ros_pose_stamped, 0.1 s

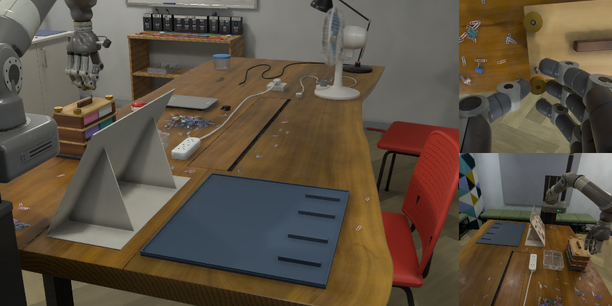R 757 226 203, 0 0 -100, -99 14 0, 18, tips 0 -18 175, 30 13 176, 0 23 179, -30 12 176. Base. Camera -765 -787 609, 89 30 -35, 32 -95 0
pose: {position: {x: 0.7570, y: 0.2259, z: 0.2029}, orientation: {x: -0.655, y: 0.756, z: -0.003, w: 0.000}}
gripper: {position: 0.0184}
thumb: {thumb_x: 0.0000, thumb_y: -0.0185, thumb_z: 0.1751}
index: {index_x: 0.0303, index_y: 0.0127, index_z: 0.1760}
middle: {middle_x: 0.0000, middle_y: 0.0232, middle_z: 0.1788}
ring: {ring_x: -0.0303, ring_y: 0.0120, ring_z: 0.1763}
base: {forward: 0.0000, left: 0.0000, turn_left: 0.000}

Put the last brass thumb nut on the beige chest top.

pose: {position: {x: 0.7560, y: 0.2268, z: 0.2038}, orientation: {x: -0.655, y: 0.755, z: 0.001, w: 0.002}}
gripper: {position: 0.0035}
thumb: {thumb_x: 0.0000, thumb_y: -0.0128, thumb_z: 0.1730}
index: {index_x: 0.0303, index_y: 0.0131, index_z: 0.1760}
middle: {middle_x: 0.0000, middle_y: 0.0102, middle_z: 0.1737}
ring: {ring_x: -0.0303, ring_y: 0.0128, ring_z: 0.1763}
base: {forward: 0.0000, left: 0.0001, turn_left: 0.000}
